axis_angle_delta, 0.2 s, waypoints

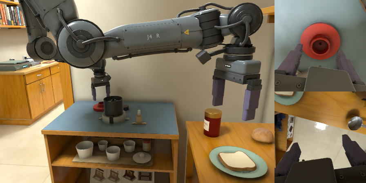R 538 -384 1108, 0 0 -100, 0 -100 0, 94. L 329 416 923, 0 0 -100, 98 20 0, 76. Base. Camera 155 -770 1298, 31 91 -28, 95 -33 -2

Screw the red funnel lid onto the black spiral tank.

right position: 0.0 0.0 0.0
left position: 0.1 0.0 -0.4; rotation: 0.70 -0.13 -0.70 0.1
